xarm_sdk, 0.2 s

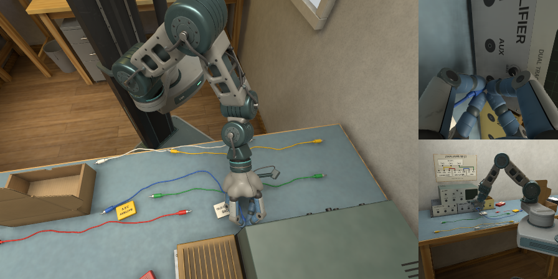R 629 -249 62, 55 -54 -64, -18 -82 54, 8, tips 0 -18 155, 10 0 152, 0 9 152, -16 0 155. Base. Camera 606 -381 664, -33 41 -85, 79 61 -1
arm.set_servo_cartesian([629.3, -249.5, 62.4, 139.6, -33.1, 12.7])
arm.set_gripper_position(45)
arm.move_thumb(0.0, -18.5, 155.2)
arm.move_index(9.8, 0.0, 152.2)
arm.move_middle(0.0, 9.0, 152.0)
arm.move_ring(-16.0, 0.0, 155.4)
base.move(0.0, 0.0, 0.0)

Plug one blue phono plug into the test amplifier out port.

arm.set_servo_cartesian([630.2, -250.3, 62.4, 139.5, -33.2, 12.7])
arm.set_gripper_position(0)
arm.move_thumb(0.0, 0.0, 145.2)
arm.move_index(-11.2, 0.0, 137.8)
arm.move_middle(0.0, -11.5, 137.5)
arm.move_ring(12.5, 0.0, 136.4)
base.move(0.1, 0.0, 0.0)
